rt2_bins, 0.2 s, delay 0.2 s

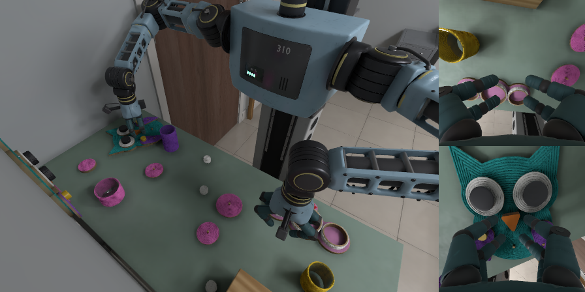R 348 -406 33, 0 0 -100, -47 -88 0, 39, tips 18 -29 131, 19 27 132, -19 20 131, -19 -19 131. L 348 231 102, 0 0 -100, 23 -97 0, 35, tips 18 26 110, 19 -26 110, -19 -25 110, -19 26 110. Base. Camera 625 281 618, -52 -47 -72, -67 74 -1

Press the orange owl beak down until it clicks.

0 127 129 129 128 128 128 187 128 130 128 128 125 128 128 126 128 128 130 128 128 128 128 128 128 128 176 128 128 128 128 128 128 128 128 128 128 128 128 128 128 128
